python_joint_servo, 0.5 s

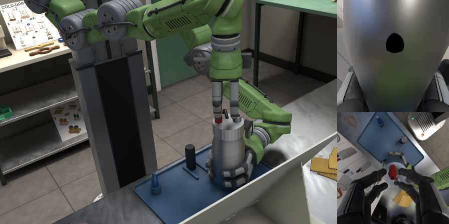R joints -23 53 42 15 124 142 6, 634 35 222, 0 0 -100, -78 63 0, 25, tips 19 -21 146, 18 20 147, -18 21 147, -18 -20 146. L joints 5 37 -4 42 114 -97 15, 642 1 49, 22 -97 -13, -98 -22 0, 31, tips 18 26 143, 18 -21 143, -18 -21 143, -18 22 143. Torso joints 730. Base. Camera 1205 -391 638, -78 38 -50, 48 87 -9
right.servo_j([-0.399, 0.922, 0.734, 0.267, 2.167, 2.483, 0.108])
right.gripper.move(0.025)
right.move_thumb(0.019, -0.021, 0.146)
right.move_index(0.018, 0.020, 0.147)
right.move_middle(-0.018, 0.021, 0.147)
right.move_ring(-0.018, -0.020, 0.146)
left.servo_j([0.091, 0.638, -0.070, 0.741, 1.989, -1.691, 0.269])
left.gripper.move(0.031)
left.move_thumb(0.018, 0.026, 0.143)
left.move_index(0.018, -0.021, 0.143)
left.move_middle(-0.018, -0.021, 0.143)
left.move_ring(-0.018, 0.022, 0.143)
torso.move(0.730)
base.move(0.000, 0.000, 0.000)

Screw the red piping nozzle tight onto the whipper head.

right.servo_j([-0.414, 0.810, 0.892, 0.241, 2.140, 2.518, -0.993])
right.move_index(0.018, 0.021, 0.146)
right.move_middle(-0.018, 0.020, 0.146)
left.servo_j([0.090, 0.644, -0.074, 0.731, 1.986, -1.688, 0.261])
left.gripper.move(0.016)
left.move_thumb(0.018, 0.001, 0.134)
left.move_index(0.019, -0.001, 0.139)
left.move_middle(-0.016, 0.009, 0.131)
left.move_ring(-0.016, -0.008, 0.132)
torso.move(0.731)
